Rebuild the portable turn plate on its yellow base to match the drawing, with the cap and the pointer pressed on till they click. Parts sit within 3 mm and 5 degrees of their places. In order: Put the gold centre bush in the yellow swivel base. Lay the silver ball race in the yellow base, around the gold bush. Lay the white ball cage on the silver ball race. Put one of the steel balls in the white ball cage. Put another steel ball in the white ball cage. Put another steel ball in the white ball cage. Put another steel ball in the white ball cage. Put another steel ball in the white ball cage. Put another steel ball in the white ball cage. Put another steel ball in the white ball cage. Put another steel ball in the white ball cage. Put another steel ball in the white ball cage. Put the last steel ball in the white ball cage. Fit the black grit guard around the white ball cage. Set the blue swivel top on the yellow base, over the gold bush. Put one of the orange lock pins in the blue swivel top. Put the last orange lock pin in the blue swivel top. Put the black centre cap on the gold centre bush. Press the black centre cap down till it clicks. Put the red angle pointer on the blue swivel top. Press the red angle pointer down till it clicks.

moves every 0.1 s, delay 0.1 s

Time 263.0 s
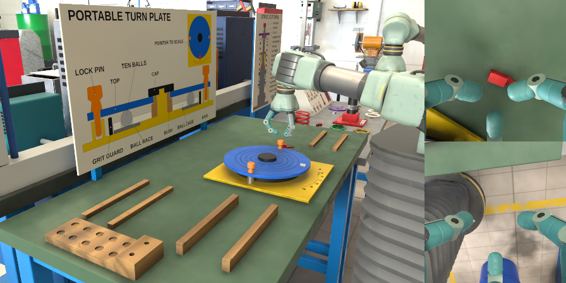C518 R649562562500600500593500538054t500465647i530517647m470517647e716519574 L561594557500600499573501569029t500523633i519488633m481488633e553528487

hold
hold
hold
L500498497
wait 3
L500506498500498500500
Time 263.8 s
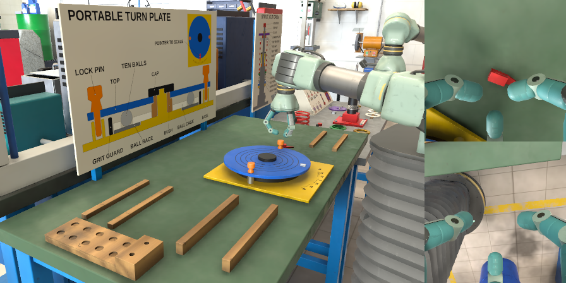C518 R649562562500600500593500538054t500465647i530517647m470517647e716519574 L561593557500600499573500569029t500523633i519488633m481488633e552528487

L500513499500495500500
L500523499500492500500
L500528500500491500500
L500527499500493500500
